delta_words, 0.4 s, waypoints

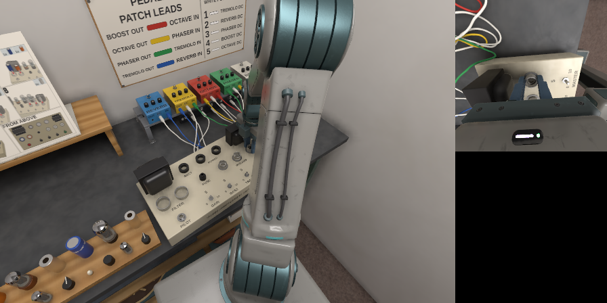R 79 584 520, 0 100 -3, 61 -2 -79, 25. Base. Head -30 50. Camera 666, 0 76 65, 100 0 0

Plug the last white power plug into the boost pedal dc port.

R left 22 up 4 away 45 tipaway 1 ccw 5 close 25 B500500500
